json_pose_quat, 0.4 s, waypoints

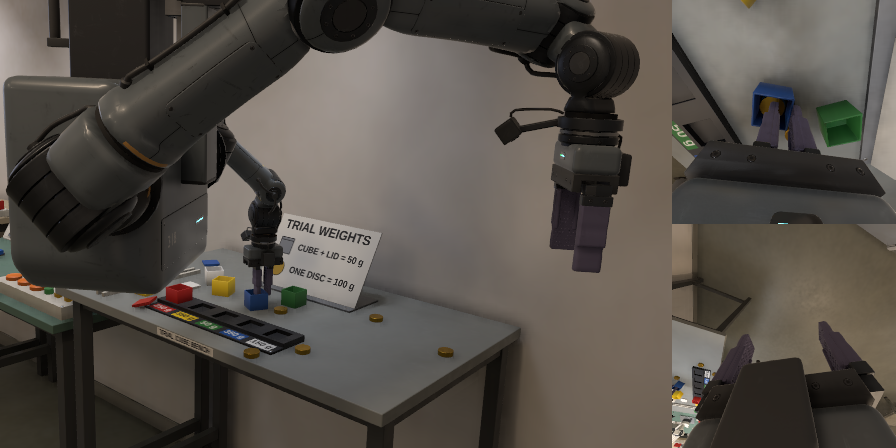R 590 -152 419, 0 0 -100, 0 -100 0, 94. L 65 774 46, 0 0 -100, 86 51 0, 18. Base. Camera 363 -933 595, -6 98 -20, 100 7 5
{"right": {"position": [0.590, -0.152, 0.419], "rotation": [0.000, -1.000, 0.000, 0.001], "gripper": 0.094}, "left": {"position": [0.065, 0.774, 0.046], "rotation": [0.001, 0.494, 0.870, 0.000], "gripper": 0.018}, "base": [0.000, 0.000, 0.000]}

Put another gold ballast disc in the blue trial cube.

{"right": {"position": [0.591, -0.152, 0.419]}, "left": {"position": [0.051, 0.767, 0.060], "rotation": [0.001, 0.494, 0.869, 0.001], "gripper": 0.058}}
